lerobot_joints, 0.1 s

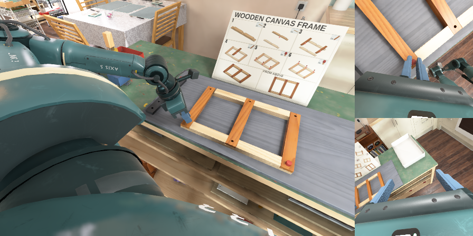R joints 22 102 27 125 -80 82 43, 376 -346 1287, 76 3 -65, -1 -100 -6, 110. L joints 75 97 -93 127 -100 49 2, 369 359 917, 37 -22 -90, -50 -87 0, 13. Torso joints 407. Base. Head 51 46. Camera 80 62 1336, 44 54 -72, 77 -64 0
{"right_j1.pos": 22.5, "right_j2.pos": 102.2, "right_j3.pos": 27.5, "right_j4.pos": 125.2, "right_j5.pos": -80.0, "right_j6.pos": 82.4, "right_j7.pos": 43.0, "right_grip.pos": 100, "left_j1.pos": 75.4, "left_j2.pos": 96.6, "left_j3.pos": -93.1, "left_j4.pos": 127.0, "left_j5.pos": -100.0, "left_j6.pos": 49.3, "left_j7.pos": 2.0, "left_grip.pos": 12, "t1.pos": 406.9, "forward.pos": 0.0, "left.pos": 0.0, "turn_left.pos": 0.0, "pan.pos": 50.5, "tilt.pos": 45.8}

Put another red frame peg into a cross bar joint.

{"right_j1.pos": 22.4, "right_j2.pos": 102.3, "right_j3.pos": 27.5, "right_j4.pos": 125.1, "right_j5.pos": -80.0, "right_j6.pos": 82.3, "right_j7.pos": 43.0, "right_grip.pos": 100, "left_j1.pos": 75.2, "left_j2.pos": 96.3, "left_j3.pos": -93.3, "left_j4.pos": 126.9, "left_j5.pos": -100.4, "left_j6.pos": 49.0, "left_j7.pos": 2.3, "left_grip.pos": 0, "t1.pos": 406.8, "forward.pos": 0.0, "left.pos": -0.1, "turn_left.pos": 0.0, "pan.pos": 50.5, "tilt.pos": 45.8}
